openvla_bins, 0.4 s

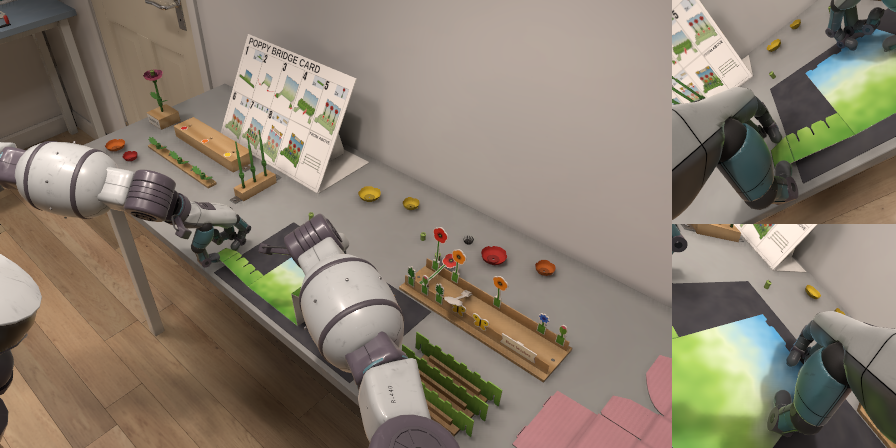R -13 124 1293, 5 75 66, 30 -64 71, 25, tips 24 27 133, 25 89 135, 9 55 93. L -250 71 1350, 4 77 64, -71 48 -52, 16, tips 24 -34 133, 25 -87 135, 9 -55 84. Base. Camera 922, -4 -77 -64

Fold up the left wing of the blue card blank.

128 128 128 128 128 128 55 128 128 128 128 128 128 128 128 128 140 111 97 125 129 126 3 129 127 128 128 129 128 128 128 127 128 128 128
